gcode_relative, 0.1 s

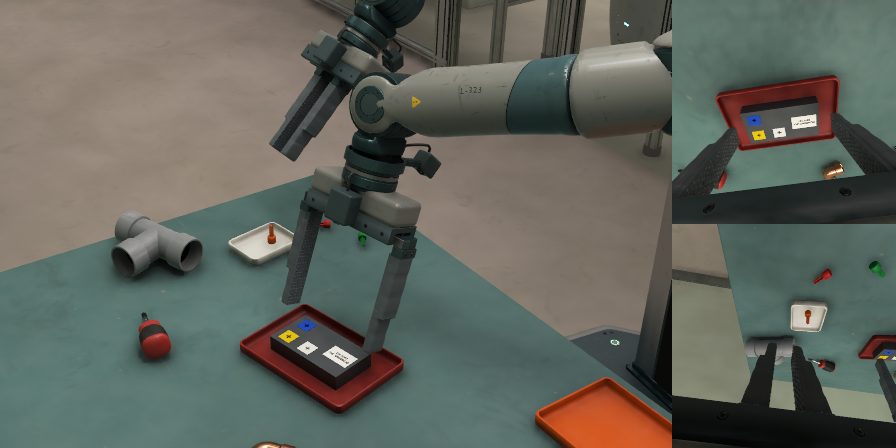R 675 -102 124, 70 13 -71, -18 98 0, 21. L 743 208 58, 33 13 -94, -37 93 0, 122. Camera 1130 1082 767, -35 -78 -52, -91 41 0

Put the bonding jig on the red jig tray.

T2 G91 G1 X-11.2 Y11.2 Z11.6
